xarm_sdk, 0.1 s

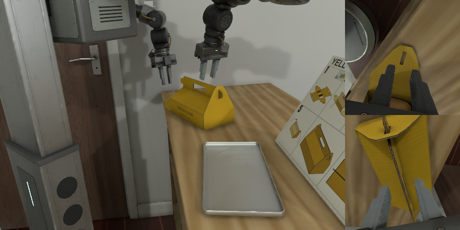R 441 -191 179, 11 27 -96, -93 36 0, 36. L 560 118 91, -7 -18 -98, 93 -36 0, 24. Base. Camera -428 -773 422, 70 62 -35, 64 -76 -5
right.set_servo_cartesian([441.1, -191.4, 179.4, -179.8, 17.0, -111.3])
right.set_gripper_position(277)
left.set_servo_cartesian([559.9, 117.7, 91.3, 179.9, 11.0, 68.7])
left.set_gripper_position(182)
base.move(0.0, 0.0, 0.0)

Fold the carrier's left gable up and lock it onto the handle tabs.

right.set_servo_cartesian([441.0, -190.5, 164.2, -179.8, 17.0, -111.3])
left.set_servo_cartesian([560.0, 117.8, 91.2, 179.9, 11.0, 68.7])
